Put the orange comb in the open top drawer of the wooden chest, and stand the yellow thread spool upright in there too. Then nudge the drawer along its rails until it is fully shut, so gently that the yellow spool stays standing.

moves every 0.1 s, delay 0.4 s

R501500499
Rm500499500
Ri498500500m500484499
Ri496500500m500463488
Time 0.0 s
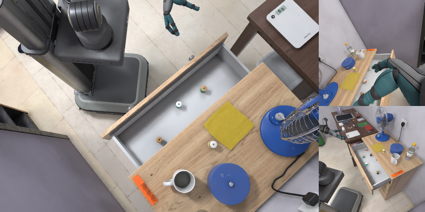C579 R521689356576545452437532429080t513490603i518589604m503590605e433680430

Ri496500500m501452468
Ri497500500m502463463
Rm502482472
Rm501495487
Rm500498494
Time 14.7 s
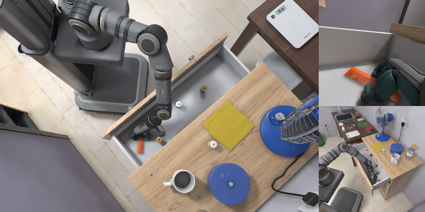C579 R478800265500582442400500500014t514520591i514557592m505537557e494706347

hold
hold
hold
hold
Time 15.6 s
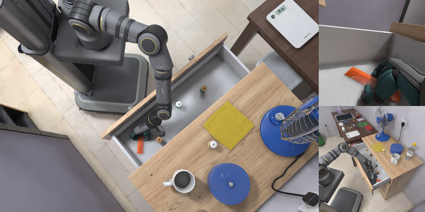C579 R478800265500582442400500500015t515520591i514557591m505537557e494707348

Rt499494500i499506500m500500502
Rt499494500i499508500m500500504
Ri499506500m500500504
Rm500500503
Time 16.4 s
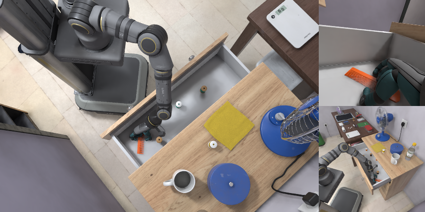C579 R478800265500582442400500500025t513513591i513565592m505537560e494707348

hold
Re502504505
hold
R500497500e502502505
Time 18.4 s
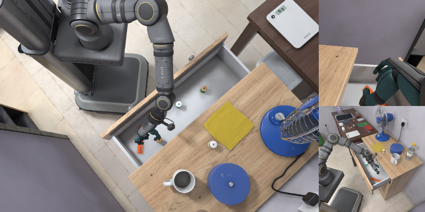C579 R492762262520580443405501468027t513512591i513566592m505537562e493686363

R560471506497476499500e492486503
R558472506497477499500
R555473505498479499500
R546477504498483498500
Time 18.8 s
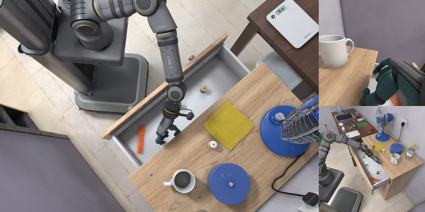C579 R513753264536578448417501444027t513512591i513566592m505537562e492681369

R534482502499487499500
R522488501499492499500
hold
hold
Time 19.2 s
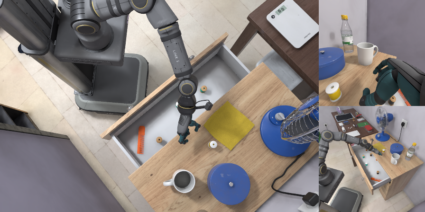C579 R533743267550576458435500424027t513512591i513566592m505537562e489677369

hold
hold
R500500500
hold
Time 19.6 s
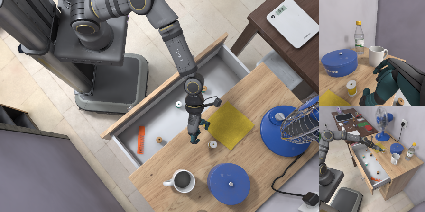C579 R541739267554575462442500418027t513512591i513566592m505537562e488676368

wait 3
Ri500501501m500500501
Rt501497505i500505507m500500508
Rt501490511i501513512m499507525
Rt500482512i502519511m498531539
Rt499482508i504516506m498550535
Rt501487502i504509501m499546519
Rt499495500
Rt499497499m500511499
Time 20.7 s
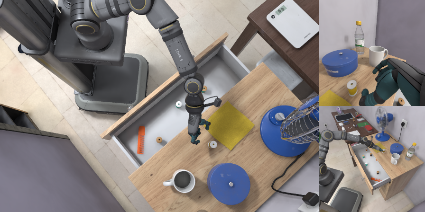C579 R541739267554575462442500418033t514509596i513572599m505536571e488676368

hold
R500501499t499507501i500497501m500497500
R500502499t500513501i500492501m500491500
R502504498t500516501i500489501m500488500
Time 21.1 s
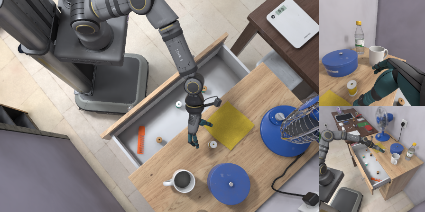C579 R541739267554575462442500418080t514491604i517589604m503585606e488676368

R504506497t500512500i500488500m500489500
R505509496t500510500i501489500m500488500
R506511495i500490500m500493500
R507512494t500508500i500498500m500498500
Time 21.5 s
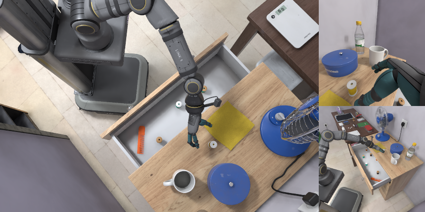C579 R541740267554575462442500418077t513496604i517586605m503585605e489676368

R508513493t500501500i500499500m500498500
R508513493500499499500t500501500i500499500m500499500
R508514494t500504500i500495500m500497500
R508513494t500499500i500498500m500497500
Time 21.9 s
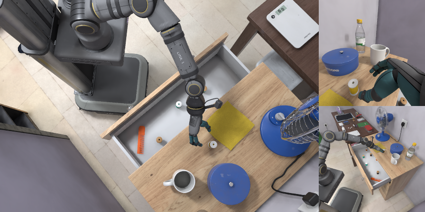C579 R542742266554575462442500418049t513510605i518571606m503571605e490678366

R508513494t500502500i500499500m500498500
R508512493t500497500
R510510493
R510509493
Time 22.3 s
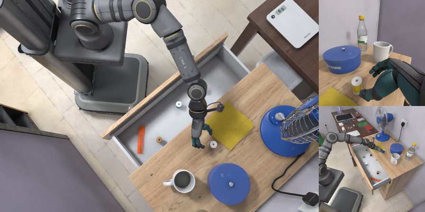C579 R545747264555575462443500418044t513513605i518569606m503570605e492683363

R510508494
R508507494
R506505495
R504502496
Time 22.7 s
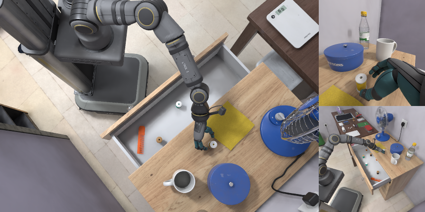C579 R548751262555575462443500418042t513513605i517568606m503568605e493687360

R502501498
hold
hold
hold
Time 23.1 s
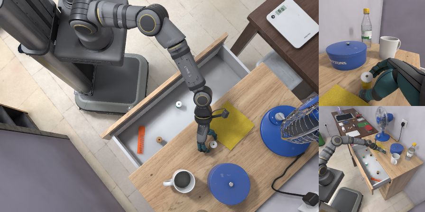C579 R551754260555575462443500418044t513511605i517568606m503568605e494691357

Rt500503500i500497500m500496500
Rt500505500i500495500m500495500
Ri500495500m500495500
Rt500505500i500494500m500495500
Rt500504500i500494500m500494500
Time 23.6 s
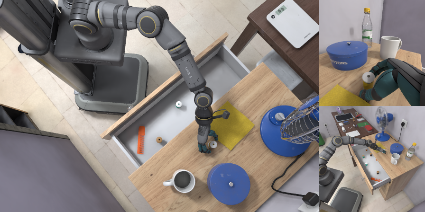C579 R552754259555574462443500418044t513511605i517568606m503568605e494692357

Rt500504500i500494500m500494500
Rt500504500i500494500m500494500
Rt500505500i500494500m500494500
Rt500505500i500494500m500494500
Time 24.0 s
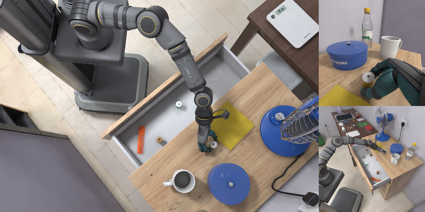C579 R552754259555574462443500418034t513516605i517562606m503563605e494692357

Rt500505500i500494500m500494500
Rt500505500i500494500m500494500
Rt500505500i500494500m500494500
Rt500502499m500498499
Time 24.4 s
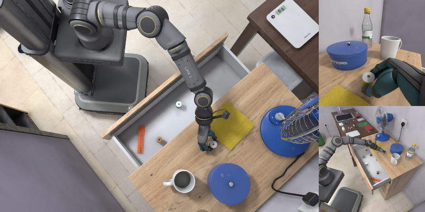C579 R552754259555574462443500418020t513521605i517554606m503554606e494692357

Rt500506498i500496498
Rt501511497i500495497m500498498
Rt501514496i500494497m500497498
hold
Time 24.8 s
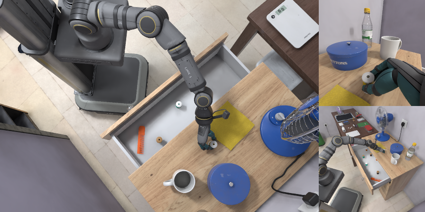C579 R552754259555574462443500418012t513524605i518549606m503549606e494692357

Rt501510497
Rt500508498i499495498
hold
hold
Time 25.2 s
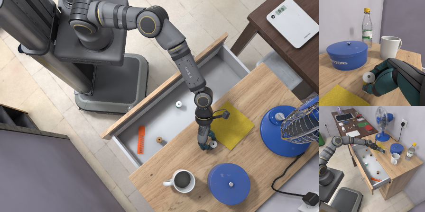C579 R552754259555574462443500418011t513525604i518549605m503549605e494692357

R498496503499502500500
R494492506499505500500
R489485513500509500500
R483480518500513500500
R476479525500517500500
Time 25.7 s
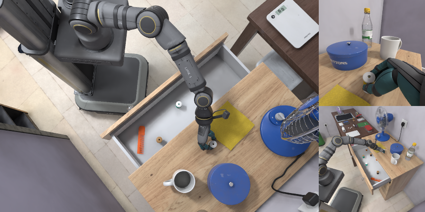C579 R552754259555574462443500418011t513525604i518549605m503550605e494692357

R469483530500520500500t501510497i500493498m501496499
R462492534500522500500t501511497
R456501537500522501500e496489535
R453507539500523501500m500495498
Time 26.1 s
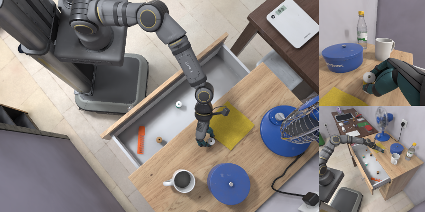C579 R548750263552574457436500423011t513525604i517549605m503550605e494689362

R453511538500523501500
R458517533500522501500
R464523526500520501500
R473531517500518501500
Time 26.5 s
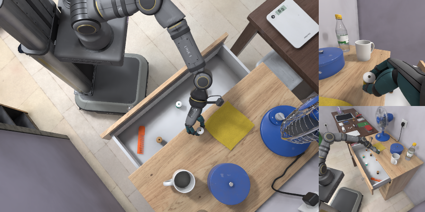C579 R536747273540574446420500440011t513526604i518548605m504550606e493684374

R481537510500516500500
R487540505500514500500e512534498
R489542502500514500500e512541497
R490542502501513500500e511544496
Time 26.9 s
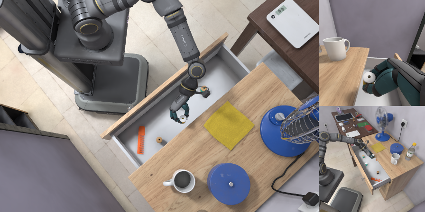C579 R522751284527574438408500460011t513525604i518548605m503549605e492684383

R491543502501513500500e508542493
R491543501501513500500e506539488
R491543501500513500500
R491541501500512500500e502537485
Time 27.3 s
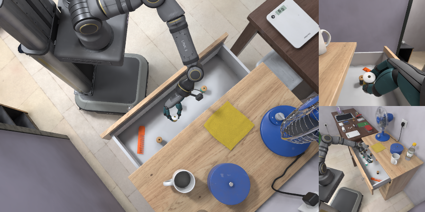C579 R515765287513574434402500480011t513525604i518548605m503549605e496695383

R491538502500511500500e500533486
R493532501500509500500e499528486
R495524501501507500500e498519489
R497515500e499511492
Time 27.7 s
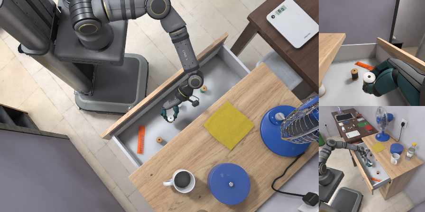C579 R511780288503574433400500496011t513525604i518548605m503549605e499709380

R499508500
hold
Rt502512497i499493497
hold
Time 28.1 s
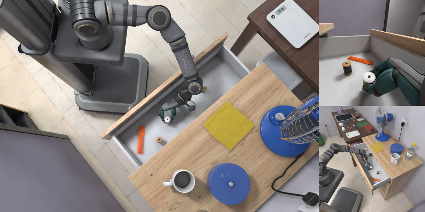C579 R508792289494574433400499508011t513525604i518548605m503549605e498719375

hold
Rt501506498i500496499m500498499
Rt499500500i501500500m500500501
Rt499499500i500501500m500501500
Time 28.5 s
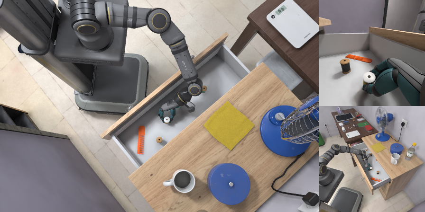C579 R508794289494574433400499509011t513525604i518548605m503549605e498721374

Rt500498500i500501500m500502500
Rt500498500i500502500m500503500
Rt500497500i500503500m500503500
Rt500492500i500510500m500510500
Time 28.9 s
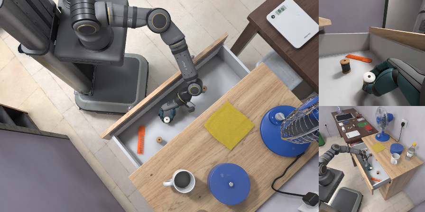C579 R508794289494574433400499509012t513525605i518549605m503550606e498720374

Rt500488500i500515500m500512499
Rt500491500m500512500
Rm500508500
hold
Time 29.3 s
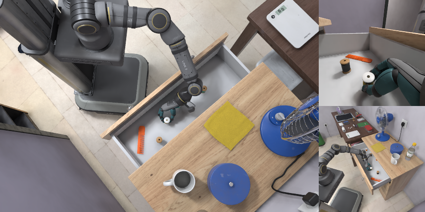C579 R508794289494574433400499509016t513523605i518551605m503552606e498720374

hold
hold
hold
hold
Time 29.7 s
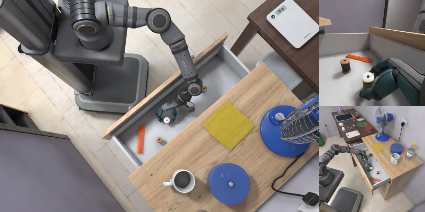C579 R508794289494574433400499509040t513512605i518565605m503565606e498720374

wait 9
R500497500
R500494500
R500486501
R500478502
R500469503499499500500
R500463503
R500459503500498500500
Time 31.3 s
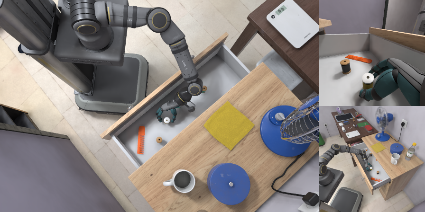C579 R508793289494574433400499509042t513512605i518566605m503567606e498720374

R500458503
R500458504500498500500
R500459505500498500500
R499462511499496500500
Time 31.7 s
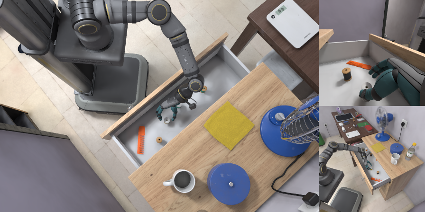C579 R508782290495574433400500508042t513512605i518566605m503567606e499714378

R498467519499493500500
R496474532499489500500
R493481545500485500500
R491486554499481500500
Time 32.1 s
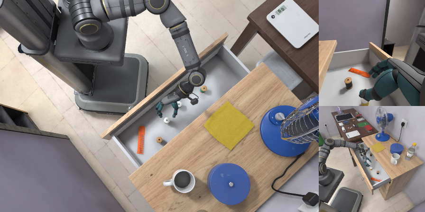C579 R508768291497574433400500505042t513512605i518566605m503567606e498704383

R490490559499479501500e456482565
R490491560499479501500e449489563
R490491560499479500500
R491495556499479500500e441494548
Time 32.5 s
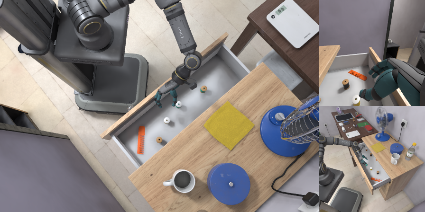C579 R507759303507574433400501490042t513512605i518566605m503567606e492695396

R494503548499480500500e446502539
R498515536500482500500e460510528
R503529522500484500500e479516517
R507537511500486500500e495519509
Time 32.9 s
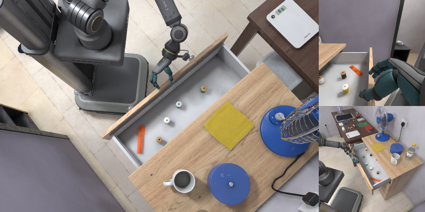C579 R505756322522573435405500468042t513512605i518566605m503567606e476690418

R509541504500488500500e505523504
R508537501500491500500e506525503
R506529499500493500500e504522503
R503518499e502515502
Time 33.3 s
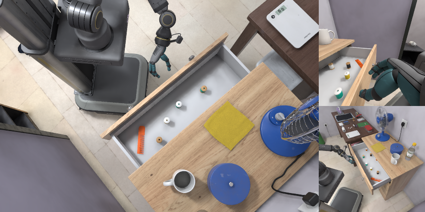C579 R504761336538572442416500446042t513512605i518566605m503567606e460691429

Re500509501
R501503499501499500500
hold
hold
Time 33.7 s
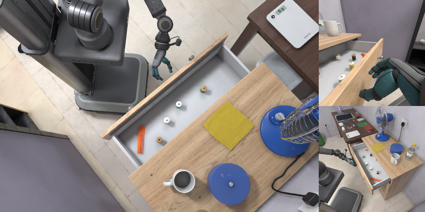C579 R507773337544571446423500437042t513512605i518566605m503567606e462700431

hold
hold
hold
R501499499
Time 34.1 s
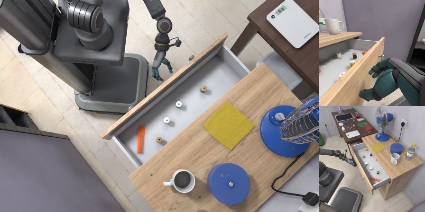C579 R507775337545572447423500436042t513512605i518566605m503567606e462702431

hold
hold
R500500499
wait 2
R501500498
R502500496
R504500494
R506500492
R510500489
R513500485
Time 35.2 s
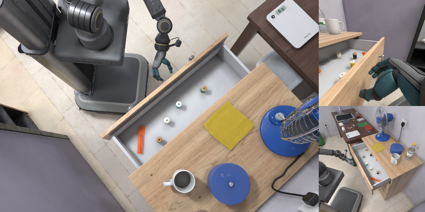C579 R507775337545572447423500436042t513512605i518566605m503567606e462702431

R515500481
R520501476500499500500
R523501472i502501501
R525501471
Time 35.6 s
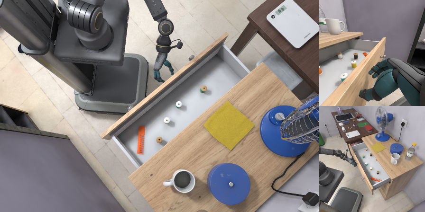C579 R509775335545572447423500436042t513512605i518566605m503567606e465702430

R525501471i502503501
R526501471
R525501471
R525501470i503503500
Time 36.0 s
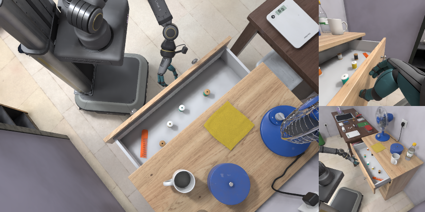C579 R514774329544572446423500437042t513512605i516565605m503567606e471704426

R525501470
R525501470
R525501470i504503501
R525501470
